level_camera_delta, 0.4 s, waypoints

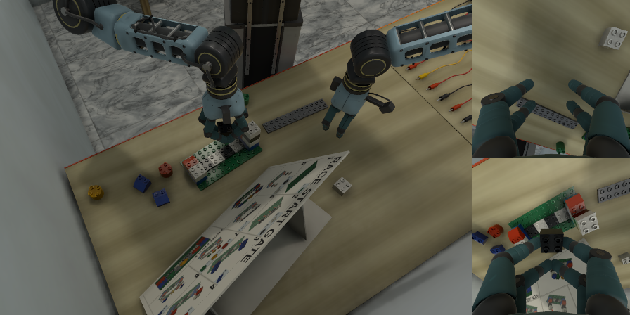R -21 667 426, 3 99 -12, 99 -1 17, 25, tips 19 -20 130, 19 21 131, -19 5 126, -19 -5 126. L 255 711 492, 0 100 0, -57 0 -82, 50, tips 18 33 131, 19 -34 131, -19 -33 131, -19 33 131. Base. Camera 792, 0 88 48, 100 0 0

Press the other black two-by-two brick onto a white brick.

R446533432499448499485t500525489i500461478m500479486r500521487 L500500500500500500499m500500500r500500500
